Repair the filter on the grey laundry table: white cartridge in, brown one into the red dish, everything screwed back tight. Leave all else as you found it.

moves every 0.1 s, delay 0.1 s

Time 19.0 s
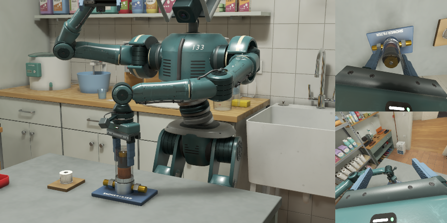C511 R447491609512537408401501488110e398526688 L469609564501600500431500573056e542551578

L499500501500500500490
L499500501500489500500
L499500501500468500500
L499500501500453500500e500507502
L499500501500448500500
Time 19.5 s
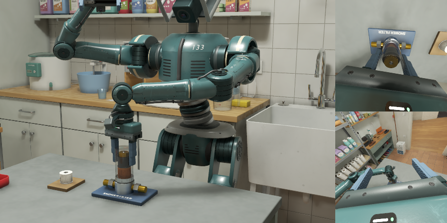C511 R447491609512537408401501488110e398526688 L469609564501600500413501549056e541551579

L499500501500448500500
L499499501500448500500
L499499501500448500500
L499499501500448500500
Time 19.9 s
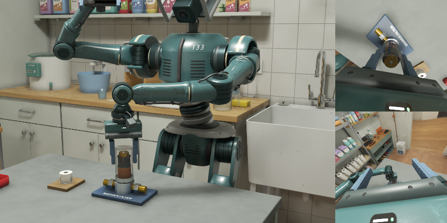C511 R447491609512537408401501488110e398526688 L469609564501600501403501474056e542553579

L499499501500448500500
L499499501500448500500
L499499501500448500500
L499499501500448500500
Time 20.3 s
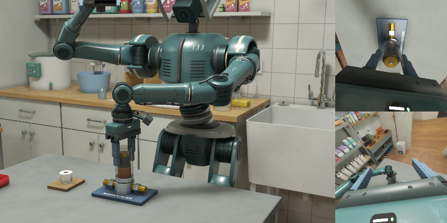C511 R447491609512537408401501488110e398526688 L469609564500600501449501414056e542555579

L499499501500448500500
L499499501500448500500e498507503
L499499501500448500500
L499499501500448499500
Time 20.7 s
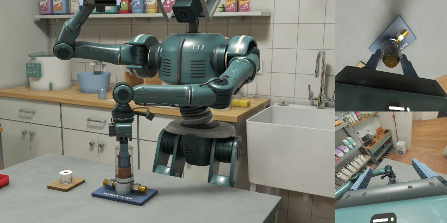C511 R447491609512537408401501488110e398526688 L469609564500600500524500403056e542557580

L499499501500448499500
L499499501500448500500
L499499501500448500500
L499499500500448500500
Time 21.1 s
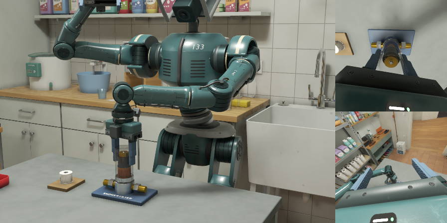C511 R447491609512537408401501488110e398526688 L469609564500600500590500456056e541559581

L499499500500448500500
L499499500500448500500e496508504
L499499501500448500500
L499499501500448500500
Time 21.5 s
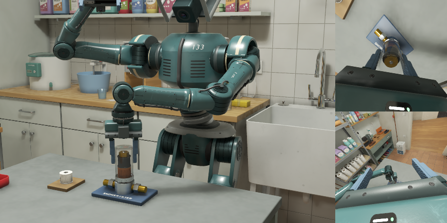C511 R447491609512537408401501488110e398526688 L469609564500600500595500532056e541563583

L499499500500449500500
L499499500500449500500
L499499500500460500500
L499499501500480500500
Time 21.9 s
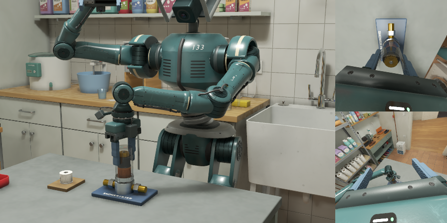C511 R447491609512537408401501488110e398526688 L469609564500600500552500586056e540565584

hold
hold
L499499501500500500511
hold
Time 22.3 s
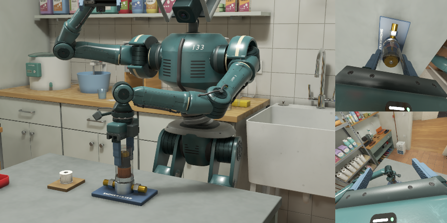C511 R447491609512537408401501488110e398526688 L469609564501600500547500588056e540565584

hold
hold
L500500499500504500500
L500500500500522500500
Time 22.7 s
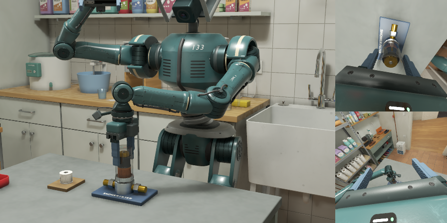C511 R447491609512537408401501488110e398526688 L469609564500600500548500588067e540565584

L500500500500541500500
L501500500500550500500
L501500499500551500500
L500500500500551499500e500496499
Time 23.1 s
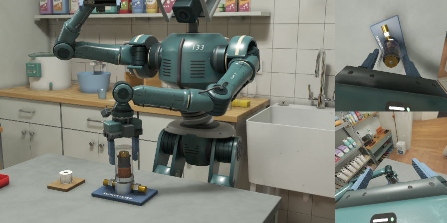C511 R447491609512537408401501488110e398526688 L469609564500600500589500545067e540563583

L500500500500551500500
L499500500500552500500
L500500499500552500500
L500500501500551500500
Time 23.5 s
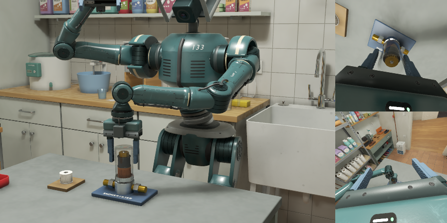C511 R447491609512537408401501488110e398526688 L469609564501600500592499461067e541559581

L500500500500551500500
L500500500500552500500
L501500500501551500500
L500500500500551500500
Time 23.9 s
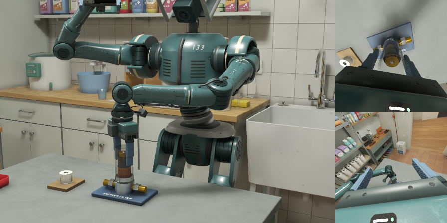C511 R447491609512537408401501488110e398526688 L469609564501600500547500412067e541557580

L500500499500551500500
L500500500500552500500
L500500500500552500500e501497499
L500500500500551500500
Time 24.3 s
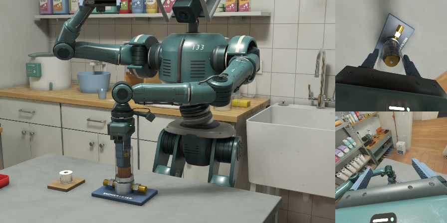C511 R447491609512537408401501488110e398526688 L469609564501600500463500407067e541555579

L500500500501551500500
L500500500500552500500
L500500500500552500500
L500500500500551500500
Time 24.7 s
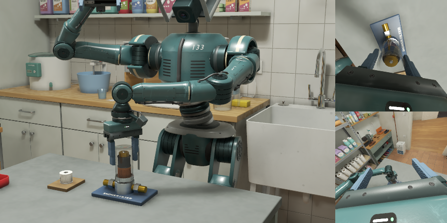C511 R447491609512537408401501488110e398526688 L469609564501600500413501451067e541553579

L500500500500551500500
L500500500500551500500
L500500500500552500500e500500500
L500500500501552500500
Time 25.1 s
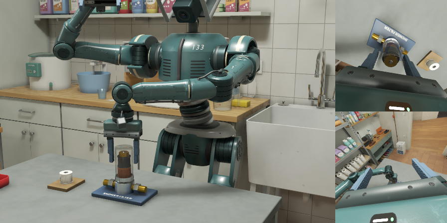C511 R447491609512537408401501488110e398526688 L469609564500600500406500535067e542551579

L500500500501548500500
L500500500500530500500
hold
hold
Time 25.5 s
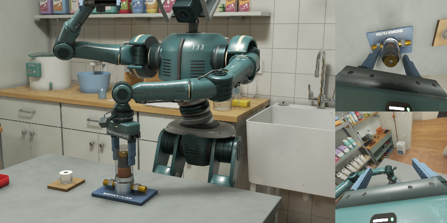C511 R447491609512537408401501488110e398526688 L469609564501600501432500573067e542551578

L500500500500500500460
L500500500500500500460
L500500500500500500460
L499500501500500500460
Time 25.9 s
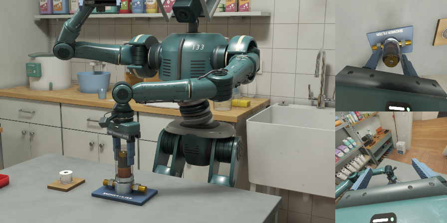C511 R447491609512537408401501488110e398526688 L469609564501600500432500573056e542551578

L499500501500496500490
L499500501500478500490
L499500501500459500490
L499499501500450500500
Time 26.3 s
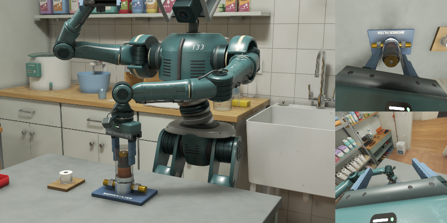C511 R447491609512537408401501488110e398526688 L469609564501600501413500548056e542551579

L499499501500448500500
L499499501500448500500
L499499501500448500500
L499499501500448500500
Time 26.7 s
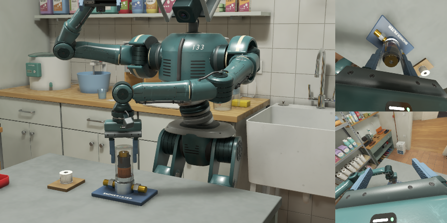C511 R447491609512537408401501488110e398526688 L469609564500600501401500483056e542552579

L499499501500448500500e499507502
L499499501500448499500
L499499501500448499500
L499499501500448499500
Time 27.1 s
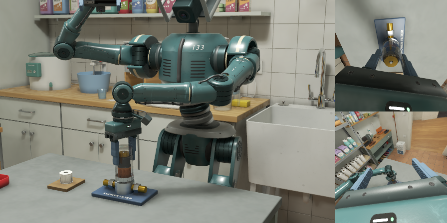C511 R447491609512537408401501488110e398526688 L469609564500600500449500414056e542555579

L499499501500448499500
L499499501500448499500
L499499501500448499500
L499499501500448500500
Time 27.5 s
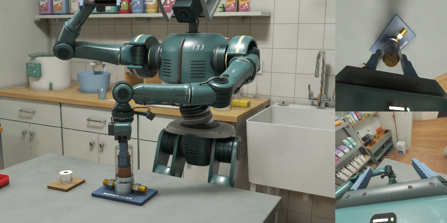C511 R447491609512537408401501488110e398526688 L469609564500600500515500401056e542556580

L499499501500448500500
L499499501500448500500e497506503
L499499501500448500500
L499499501500448500500
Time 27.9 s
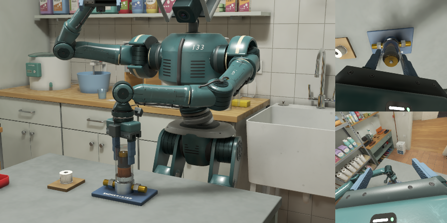C511 R447491609512537408401501488110e398526688 L469609564500600500585500447056e541559581

L499499501501448500500
L499499501501448500500
L499499501500448500500e497508505
L499499501500448500500
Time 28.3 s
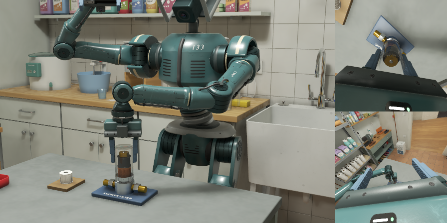C511 R447491609512537408401501488110e398526688 L469608564501600500598499522056e541561582

L499498501500448500500
L499498501500448500500
L499498501500451500500
L499498501500469500500
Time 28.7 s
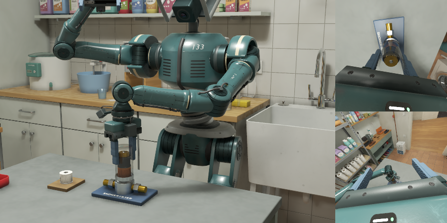C511 R447491609512537408401501488110e398526688 L469608564501600500563499578056e540563583

hold
hold
hold
L499499501500500500511
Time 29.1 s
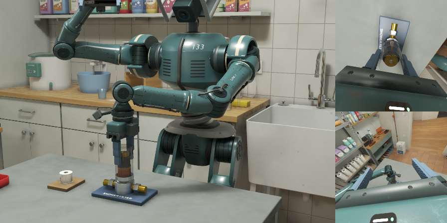C511 R447491609512537408401501488110e398526688 L469608564501600500548499588056e540564584

hold
L499499500
hold
L500500500500511500500
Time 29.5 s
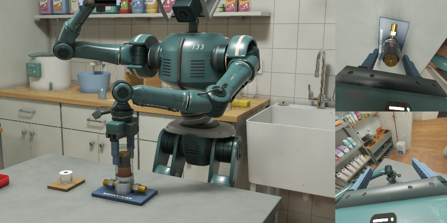C511 R447491609512537408401501488110e398526688 L469608564501600500548499588067e539564584

L501500500500532500500
L501500500500546500500
L500500500500551500500
L500500500500551500500
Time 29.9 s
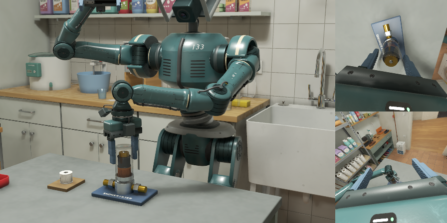C511 R447491609512537408401501488110e398526688 L469608564501600500584499554067e540562583

L500500499500551500500e501497498
L500500500501552500500
L500501500501552500500
L500500500500551500500
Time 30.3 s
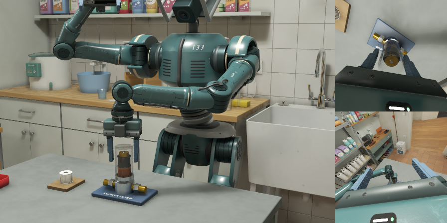C511 R447491609512537408401501488110e398526688 L469608564501600501595499470067e540559581

L500500500500551500500
L500500500500551500500
L500500500500551500500
L500499500500552501500
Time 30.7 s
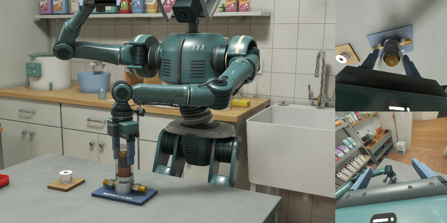C511 R447491609512537408401501488110e398526688 L469608564501600500556500417067e541557581

L500500500500552500500
L501501500500551500500
L500500500501551500500
L500500500500551500500
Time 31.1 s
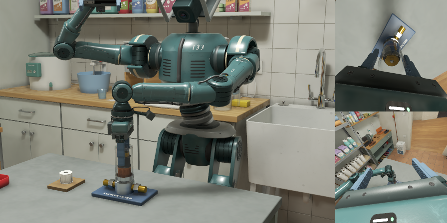C511 R447491609512537408401501488110e398526688 L469608564501600500482500402067e541555580

L500500500500552500500e500499500
L500500500500552500500
L500500500500551500500
L500500500500551500500
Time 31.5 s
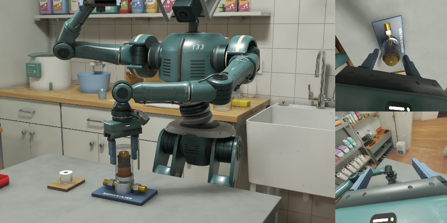C511 R447491609512537408401501488110e398526688 L469608564501600500418500443067e541554579

L500500500501552500500
L500500500500552500500
L500500500500551500500
L500500500500551500500
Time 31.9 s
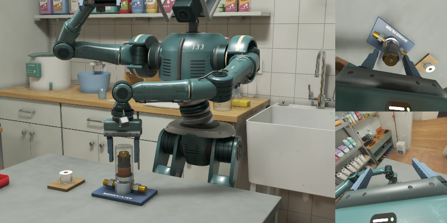C511 R447491609512537408401501488110e398526688 L469608564501600500403500526067e542551579

L500500500500551500500
L500499500500540500500
L500500500500520500500
hold
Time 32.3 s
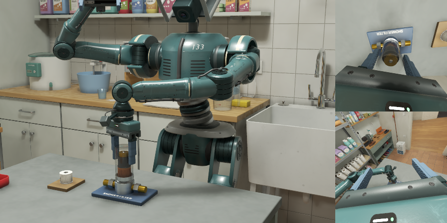C511 R447491609512537408401501488110e398526688 L469608564500600500432500573067e542550578

hold
L500500500500499500460
L500500500500499500460
L500500500500500500460
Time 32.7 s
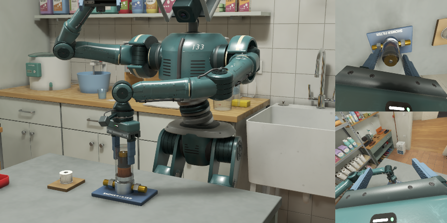C511 R447491609512537408401501488110e398526688 L469608564500600500431500573059e542550578

L499500501500500500460
L499500501500500500490
L500500501500500500490
R499503500501501499460 L500500501500489500490
R498507499502501498460 L499499501500468500500
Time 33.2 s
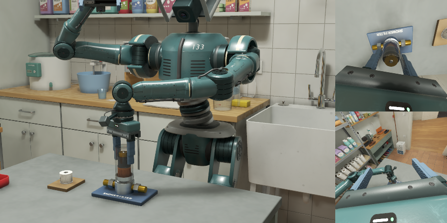C511 R447492609512537408401502488106e398526688 L469608564500600500427500568056e542550578

R496515497505503497460 L499499501500452500500e499507502
R493525495509505494460 L499499501500447500500
R491533494511507492461 L499499501500447500500
R490538494512508491500 L499499501500447500500
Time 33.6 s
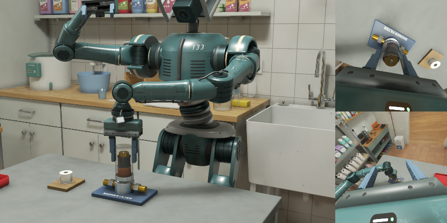C511 R445500607509545411401509494075e398528688 L469608564501600500401501510056e542552579

R490540493513508490500 L499498501500448500500
R490540493514508490500 L499498501500448500500
R490540493514509491500 L499498501500447500500
R491539494514509491500 L499498501500447500500
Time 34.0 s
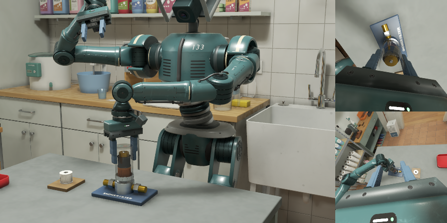C511 R441517604507561421403523510049e397532689 L469608564501600500423501437056e542553579

R491539494513508490500 L499498501500447500500
R491539494513508490500 L499498501500447500500
R491539494513509491500 L499497501500448500500
R491539494513510492500 L499497501500448500500
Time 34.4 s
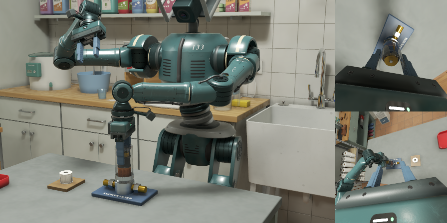C511 R436536601507576436411533530049e397537687 L469608564501600500501500400056e542555579

R490539494513511494500 L499497501500447500500e498507503
R489538495513512495500 L499497501500447500500
R490538495513513496500 L499497501500448500500
R490538495513513497500 L499496501500448500500
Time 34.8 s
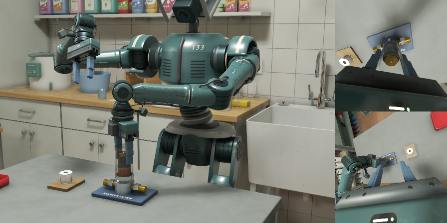C511 R432551599504586449419533549049e398540684 L469608564501600500564500424056e541557580

R490538494512513497500 L499496501500447500500
R490538495512513496500 L499496501500447500500
R491538495513513496500 L499496501500448500500
R490538495513513496500e505506485 L499496501500448500500
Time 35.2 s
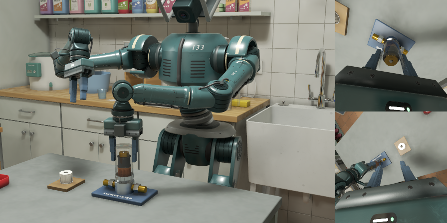C511 R428568596501594467433525569049e399544679 L469608564501600500600499492056e541559581

R491536495512512497500 L499495501500447500500
R492532496510512497500 L499495501500447500500
R494526497508510497500 L499495501500448500500
R496517498506506498500 L499495501500448500500e495508506
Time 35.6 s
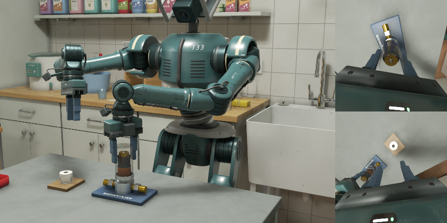C511 R425583594501599484448515584049e402548673 L469608564501600500576499565056e541562582

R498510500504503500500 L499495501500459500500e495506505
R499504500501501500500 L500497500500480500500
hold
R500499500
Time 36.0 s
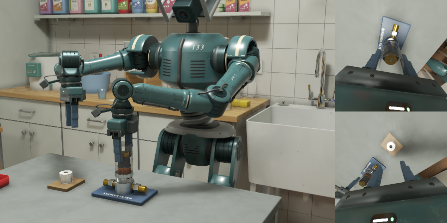C511 R424587593502599488451511587049e403549670 L469606564500600500538500592056e539564584

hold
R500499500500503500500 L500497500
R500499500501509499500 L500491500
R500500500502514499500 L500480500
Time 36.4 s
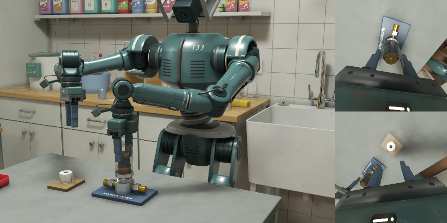C511 R424587593502599489457511590049e403549670 L469605564500600500538500592057e539563584

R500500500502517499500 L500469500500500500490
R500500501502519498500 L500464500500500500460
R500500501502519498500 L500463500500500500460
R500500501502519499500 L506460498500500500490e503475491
